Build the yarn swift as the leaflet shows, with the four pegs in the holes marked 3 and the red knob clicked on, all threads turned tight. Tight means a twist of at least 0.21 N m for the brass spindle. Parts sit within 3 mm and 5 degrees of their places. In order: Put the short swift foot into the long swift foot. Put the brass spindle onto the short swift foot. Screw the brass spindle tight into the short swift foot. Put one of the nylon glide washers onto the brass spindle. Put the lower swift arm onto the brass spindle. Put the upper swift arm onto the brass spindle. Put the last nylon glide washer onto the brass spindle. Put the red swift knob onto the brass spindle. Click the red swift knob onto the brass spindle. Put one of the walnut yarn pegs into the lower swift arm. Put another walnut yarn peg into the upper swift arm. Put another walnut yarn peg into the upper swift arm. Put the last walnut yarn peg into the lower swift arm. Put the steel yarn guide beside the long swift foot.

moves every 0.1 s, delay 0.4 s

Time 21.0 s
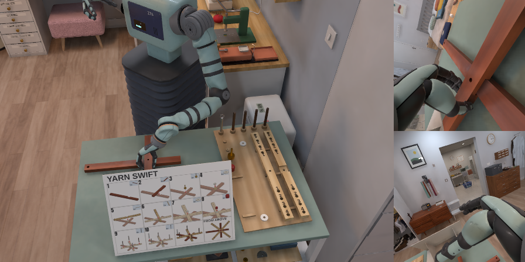C546 R418647543575542448445495417081t513490603i518589604m503590605e336650620 L446788485504594465600499509026t512480604i519441605m506441606e521748550

L501495501500500502500
L500496501500500502500
L500497501499500502500
hold
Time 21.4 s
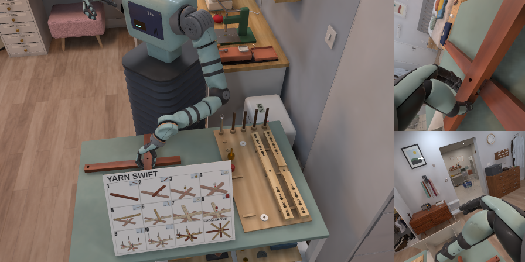C546 R418647543575542448445495417081t513490603i518589604m503590605e336650620 L446786485504594465600499509026t512480604i519441605m506441606e521747549

hold
hold
L500500501
L498501501500500499500
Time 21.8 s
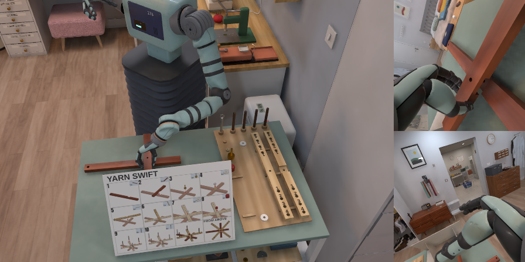C546 R418647543575542448445495417081t513490603i518589604m503590605e336650620 L446785485501593464600502509026t513480604i519441605m505442605e522747550

L498502501500500498500
L499503501
L499504501
L499503502
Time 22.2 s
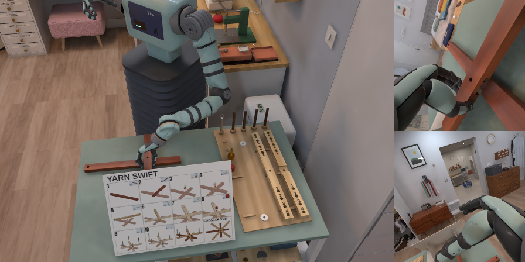C546 R418647543575542448445495417081t513490603i518589604m503590605e336650620 L446786485501593464600502509026t513480604i519441605m505442605e522747550

L500501502
L500500502
L499499501
L500498500
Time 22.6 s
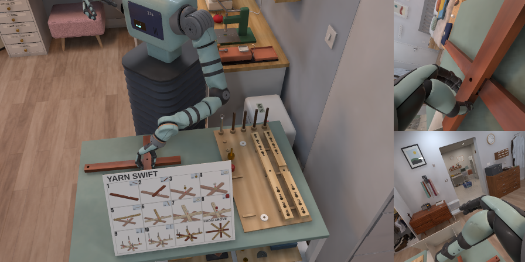C546 R418647543575542448445495417081t513490603i518589604m503590605e336650620 L446788485503593464600501509026t513480604i519441605m505442605e521748550

L501498500
L501499500
L501499501
L501498502
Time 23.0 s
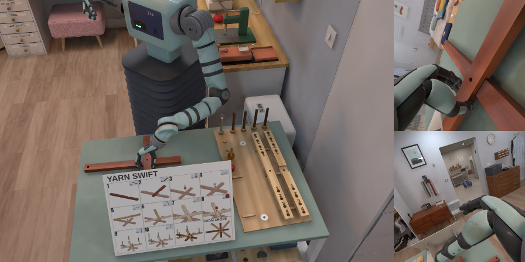C546 R418647543575542448445495417081t513490603i518589604m503590605e336650620 L445789485503593464600501509026t513480604i519441605m505442605e521748550

L501498503
hold
L499499502
L498499501
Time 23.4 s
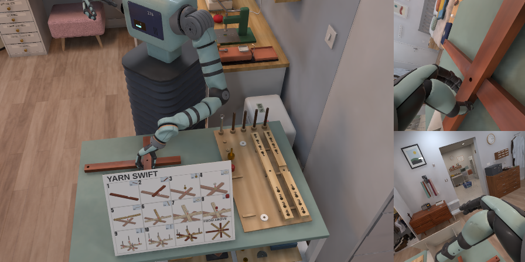C546 R418647543575542448445495417081t513490603i518589604m503590605e336650620 L446789485503593464600501509026t513480604i519441605m505442605e521748550

L498498500
L500498500
L501499500
hold
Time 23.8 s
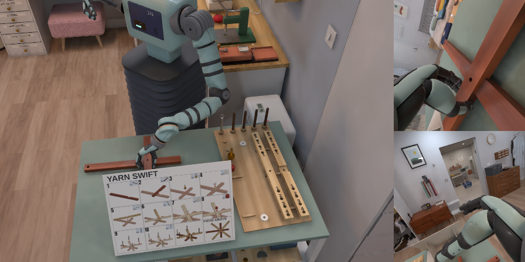C546 R418647543575542448445495417081t513490603i518589604m503590605e336650620 L446789485503593464600501509026t513480604i519441605m505442605e521748550

L501498501
L502498502
L501498502t501475491i500513496m500513495
L499498502
